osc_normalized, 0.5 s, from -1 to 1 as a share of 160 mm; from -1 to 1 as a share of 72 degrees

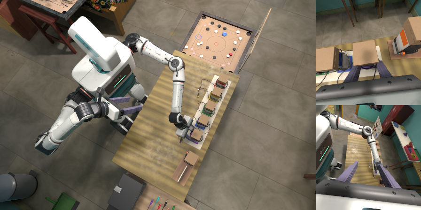R 363 -76 458, 22 67 -71, 95 0 30, 80. L 664 67 37, 51 11 -85, 20 -98 0, 51. Base. Camera 719 -214 1416, -26 20 -95, 77 64 -7

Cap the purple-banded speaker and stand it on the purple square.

[0.000, 0.000, 0.000, 0.000, 0.000, 0.000, -0.26, -0.001, 0.000, -0.004, 0.000, 0.000, 0.000, -0.27, 0.000, 0.000, 0.000]
